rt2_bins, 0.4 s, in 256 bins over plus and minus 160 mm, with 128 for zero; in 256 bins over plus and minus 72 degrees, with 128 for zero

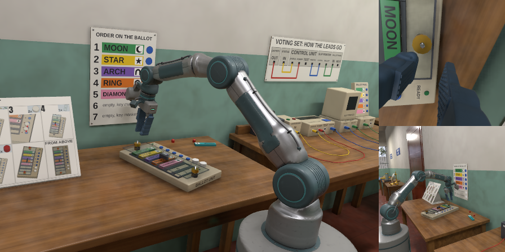R 706 283 116, 18 10 -98, 96 20 20, 30. Base. Camera -601 685 551, 86 -42 -28, -41 -91 10

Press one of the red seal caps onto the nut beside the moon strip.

0 165 72 129 160 110 88 171 128 128 128
